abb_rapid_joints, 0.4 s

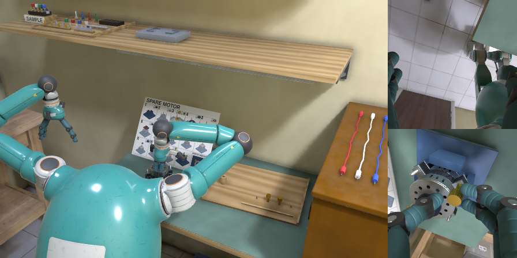R joints 114 64 -48 143 -79 97 106, 346 -92 981, 27 15 -95, -96 1 -27, 22, tips 0 -20 145, 12 18 146, -12 19 147. L joints 127 109 -56 122 -51 115 -37, 320 341 1095, 0 0 -100, 0 -100 0, 126, tips 0 75 145, 12 -74 147, -12 -74 147. Torso joints 377. Camera -834 -500 1815, 86 20 -46, 22 -98 0
T_ROB_R: MoveAbsJ [114.2,63.5,-47.8,142.5,-79.3,96.8,106.0], vmax, fine, tool0;
T_ROB_R: g_MoveTo 21.7;
T_ROB_R: Set_thumb [0.0,-20.1,144.9];
T_ROB_R: Set_index [11.5,18.1,145.8];
T_ROB_R: Set_middle [-11.5,19.3,146.8];
T_ROB_L: MoveAbsJ [127.2,108.9,-56.3,121.5,-51.3,115.3,-37.2], vmax, fine, tool0;
T_ROB_L: g_MoveTo 126.1;
T_ROB_L: Set_thumb [0.0,75.1,145.4];
T_ROB_L: Set_index [11.5,-74.0,146.6];
T_ROB_L: Set_middle [-11.5,-74.0,146.6];
Set_torso [376.5];

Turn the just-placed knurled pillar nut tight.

T_ROB_R: MoveAbsJ [112.1,61.3,-45.0,142.5,-79.7,99.8,53.4], vmax, fine, tool0;
T_ROB_R: g_MoveTo 27.4;
T_ROB_R: Set_thumb [0.0,-22.6,144.8];
T_ROB_R: Set_index [11.5,22.5,146.9];
T_ROB_R: Set_middle [-11.5,22.1,146.3];
